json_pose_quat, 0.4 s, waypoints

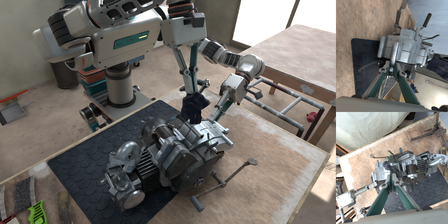R 778 -219 323, 36 -7 -93, -21 -98 0, 2. L 780 -69 115, 4 -85 -52, -9 -52 85, 17. Camera 1092 -624 654, -54 55 -64, 69 72 3
{"right": {"position": [0.778, -0.219, 0.323], "rotation": [0.018, 0.978, -0.102, 0.184], "gripper": 0.002}, "left": {"position": [0.780, -0.069, 0.115], "rotation": [0.488, 0.871, -0.029, 0.037], "gripper": 0.017}}

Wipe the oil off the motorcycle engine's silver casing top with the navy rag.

{"right": {"position": [0.769, -0.253, 0.293], "rotation": [0.018, 0.978, -0.102, 0.180], "gripper": 0.000}, "left": {"position": [0.780, -0.069, 0.114], "rotation": [0.488, 0.871, -0.037, 0.042], "gripper": 0.000}}
